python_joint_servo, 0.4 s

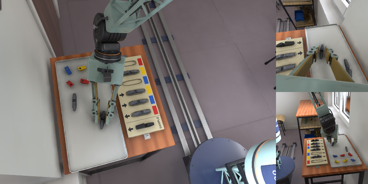R joints 45 60 91 -137 -55 32, 706 -400 37, 21 58 -78, 94 -35 0, 28. Torso joints 165. Base. Camera 729 -169 805, -22 -36 -91, -96 26 13
arm.servo_j([0.779, 1.054, 1.593, -2.387, -0.967, 0.559])
arm.gripper.move(0.028)
torso.move(0.165)
base.move(0.000, 0.000, 0.000)

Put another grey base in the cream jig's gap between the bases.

arm.servo_j([0.778, 1.049, 1.602, -2.382, -0.952, 0.550])
arm.gripper.move(0.000)
